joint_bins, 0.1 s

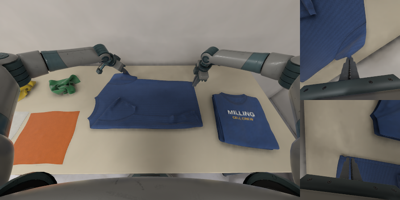R joints 79 39 -102 78 79 -63 -46, 718 -310 841, 15 0 -99, -99 3 -15, 7. L joints 79 36 -98 84 64 -46 23, 787 180 899, 47 -23 -85, 57 82 9, 3. Torso joints 777. Base. Head 0 55. Camera 129 0 1491, 57 0 -82, 0 -100 0

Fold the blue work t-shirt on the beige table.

128 125 129 124 130 125 134 29 128 128 128 128 128 128 128 0 128 128 128 128 128 128
